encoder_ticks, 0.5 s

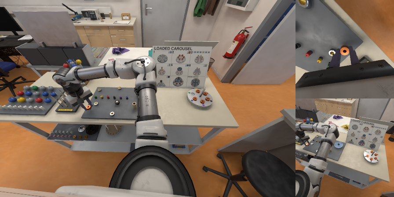R joints -2 104 -97 97 -77 82 41, 581 404 54, 1 0 -100, -83 55 -1, 27. Torso joints 616. Base. Camera 248 7 545, 66 5 -75, 8 -100 0
2029,3237,946,3153,1176,2979,2511,27,616,0,0,2048

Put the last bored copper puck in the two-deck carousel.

2235,3261,993,3261,1197,2989,2402,0,616,0,0,2048
